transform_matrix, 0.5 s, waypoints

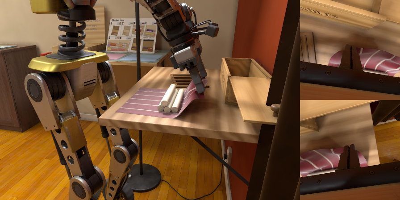R 464 10 85, 40 12 -91, 29 -96 0, 2. L 421 167 88, 40 11 -91, 28 -96 1, 2. Base. Camera 645 -569 271, -48 80 -35, 86 51 -1
right matrix: 0.867 0.292 0.403 0.464 0.265 -0.956 0.123 0.010 0.422 0.000 -0.907 0.085; gripper: 0.002
left matrix: 0.869 0.283 0.405 0.421 0.261 -0.959 0.111 0.167 0.420 0.009 -0.908 0.088; gripper: 0.002
base: 0.000 0.000 0.000

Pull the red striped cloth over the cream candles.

right matrix: 0.756 0.293 0.585 0.396 0.235 -0.956 0.176 -0.013 0.611 0.004 -0.792 0.095; gripper: 0.006
left matrix: 0.756 0.286 0.589 0.346 0.228 -0.958 0.173 0.146 0.614 0.004 -0.790 0.098; gripper: 0.000
